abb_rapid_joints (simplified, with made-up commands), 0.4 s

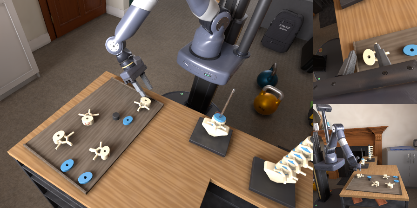R joints 29 55 88 36 69 31, 447 -71 96, -8 67 -74, 99 11 0, 45. Torso joints 461. Base. Camera 988 310 716, -59 -35 -73, -59 80 9
MoveAbsJ [28.7,55.4,87.8,36.4,69.2,31.4], v10, fine, tool0;
g_MoveTo 44.6;
Set_torso [461.2];
Set_base [0.0,0.0,0.0];

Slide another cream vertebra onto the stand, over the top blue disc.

MoveAbsJ [28.7,61.3,86.0,37.4,65.9,28.8], v150, fine, tool0;
Set_base [-0.2,0.2,0.0];
